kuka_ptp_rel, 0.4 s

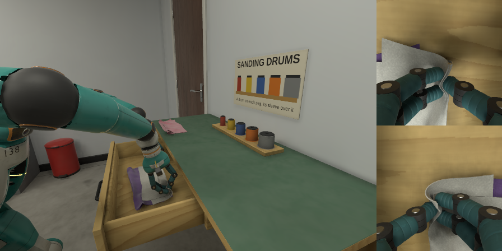R joints 95 42 -97 82 -103 58 67, 572 -118 771, 23 0 -97, -97 -1 -23, 0, tips 0 -10 144, 12 4 145, -12 3 146. L joints 80 40 -72 83 -119 72 62, 575 114 771, 25 0 -97, 97 0 25, 0, tips 0 12 144, 12 -3 145, -12 -2 145. Torso joints 452. Base. Camera 479 -662 1160, 31 91 -28, 94 -34 -5

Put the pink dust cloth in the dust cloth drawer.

R: GRIP(29.0)
R: SET_thumb({thumb_x 0.0, thumb_y -9.4, thumb_z 1.0})
R: SET_index({index_x 0.0, index_y 10.1, index_z 0.5})
R: SET_middle({middle_x 0.0, middle_y 11.1, middle_z 0.6})
L: GRIP(29.5)
L: SET_thumb({thumb_x 0.0, thumb_y 8.8, thumb_z 1.3})
L: SET_index({index_x 0.0, index_y -10.1, index_z 0.7})
L: SET_middle({middle_x 0.0, middle_y -12.2, middle_z 1.4})
